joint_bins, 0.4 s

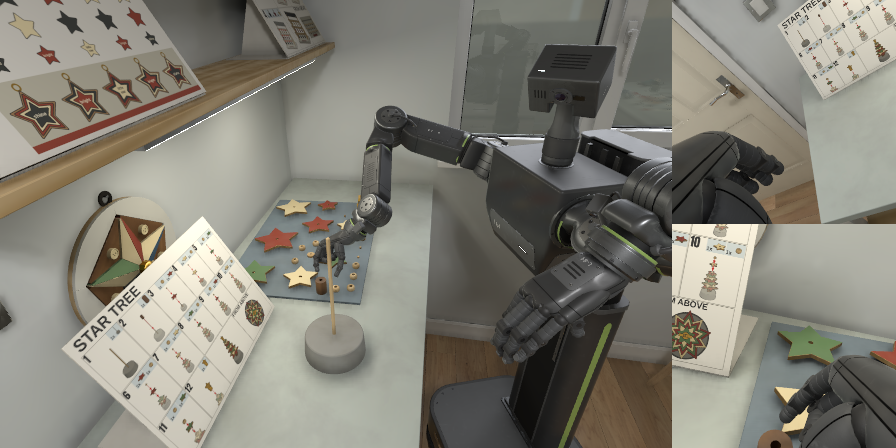R joints 111 35 -127 116 -138 59 -34, 560 -103 82, 28 41 -87, 83 -56 0, 28, tips 12 11 104, 12 67 105, 5 37 62, -8 34 56, -18 33 50. L joints 43 120 -17 112 115 -71 12, 363 438 345, 0 0 -100, -100 0 0, 81, tips 13 10 103, 18 -89 104, 3 -90 105, -11 -90 102, -24 -88 86. Torso joints 694. Base. Camera 635 746 704, -11 -86 -49, -99 15 -5

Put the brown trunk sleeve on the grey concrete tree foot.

104 131 136 115 112 126 124 89 128 128 128 128 128 128 128 128 128 128 128 128 128 128 128 129 128 128 128 128 128 128 255 128 128 128 128 128 128 128 128 128 128 128 128 128 128 128 128 128 128 128
